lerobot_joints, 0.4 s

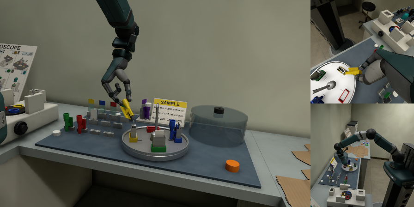R joints 25 53 73 75 -112, 512 -254 131, -30 -47 -83, -13 88 -46, 5, tips 15 32 124, 16 59 126, 6 45 65. Torso joints 728. Base. Camera -186 -270 313, 96 -12 -26, -10 -99 7
{"j1.pos": 25.2, "j2.pos": 52.5, "j3.pos": 73.4, "j4.pos": 74.9, "j5.pos": -112.0, "grip.pos": 6, "thumb_x.pos": 15.2, "thumb_y.pos": 31.5, "thumb_z.pos": 124.4, "index_x.pos": 15.7, "index_y.pos": 58.7, "index_z.pos": 125.8, "middle_x.pos": 6.1, "middle_y.pos": 45.1, "middle_z.pos": 64.8, "t1.pos": 727.6, "forward.pos": 0.0, "left.pos": 0.0, "turn_left.pos": 0.0}

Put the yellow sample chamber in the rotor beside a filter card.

{"j1.pos": 27.2, "j2.pos": 72.1, "j3.pos": 42.0, "j4.pos": 105.1, "j5.pos": -133.9, "grip.pos": 0, "thumb_x.pos": 16.1, "thumb_y.pos": 38.9, "thumb_z.pos": 122.4, "index_x.pos": 16.7, "index_y.pos": 51.7, "index_z.pos": 123.4, "middle_x.pos": 6.1, "middle_y.pos": 45.0, "middle_z.pos": 64.6, "t1.pos": 727.7, "forward.pos": 0.0, "left.pos": 0.0, "turn_left.pos": 0.0}
